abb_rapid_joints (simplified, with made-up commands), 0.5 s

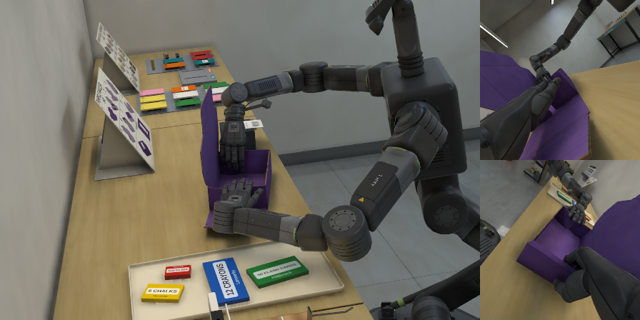R joints 92 40 -83 79 117 -68 -59, 549 -129 831, 0 4 -100, -2 100 4, 8, tips 15 39 122, 21 62 125, 4 63 124, -12 63 121, -28 62 110. L joints 59 49 -55 82 135 -65 -85, 507 151 799, 3 -56 -83, 3 83 -56, 30, tips 56 -104 74, 27 -144 96, 4 -153 102, -18 -145 97, -40 -122 85. Torso joints 183. Base. Camera 258 1755 1643, 14 -91 -38, -99 -12 -8
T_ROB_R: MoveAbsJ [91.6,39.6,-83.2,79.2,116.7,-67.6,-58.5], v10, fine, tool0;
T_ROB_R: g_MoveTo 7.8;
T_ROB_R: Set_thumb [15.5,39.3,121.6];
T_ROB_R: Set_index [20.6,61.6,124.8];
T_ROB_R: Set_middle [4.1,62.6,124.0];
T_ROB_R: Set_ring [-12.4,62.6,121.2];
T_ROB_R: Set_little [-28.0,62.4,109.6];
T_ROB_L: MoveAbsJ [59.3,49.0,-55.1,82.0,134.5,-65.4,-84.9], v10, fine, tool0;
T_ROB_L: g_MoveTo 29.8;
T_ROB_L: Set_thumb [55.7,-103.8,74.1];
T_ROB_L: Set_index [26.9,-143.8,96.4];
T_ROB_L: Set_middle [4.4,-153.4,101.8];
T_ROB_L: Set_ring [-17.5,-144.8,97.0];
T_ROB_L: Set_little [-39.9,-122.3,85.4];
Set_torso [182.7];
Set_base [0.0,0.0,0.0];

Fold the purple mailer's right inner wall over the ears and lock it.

T_ROB_R: MoveAbsJ [86.7,41.8,-77.9,77.8,123.4,-66.3,-65.2], v50, fine, tool0;
T_ROB_R: g_MoveTo 0.0;
T_ROB_R: Set_thumb [19.4,64.9,108.3];
T_ROB_R: Set_index [19.9,45.1,118.7];
T_ROB_R: Set_middle [4.4,55.7,121.3];
T_ROB_R: Set_ring [-11.6,57.7,119.9];
T_ROB_R: Set_little [-26.9,59.6,108.6];
T_ROB_L: MoveAbsJ [59.5,48.9,-56.6,81.9,132.2,-64.8,-83.9], v30, fine, tool0;
T_ROB_L: g_MoveTo 14.4;
T_ROB_L: Set_thumb [56.0,-103.5,74.4];
T_ROB_L: Set_index [26.8,-128.5,110.5];
T_ROB_L: Set_middle [4.4,-153.3,101.9];
T_ROB_L: Set_ring [-17.7,-145.1,96.7];
T_ROB_L: Set_little [-39.8,-118.4,89.2];
Set_base [-0.1,0.1,0.0];
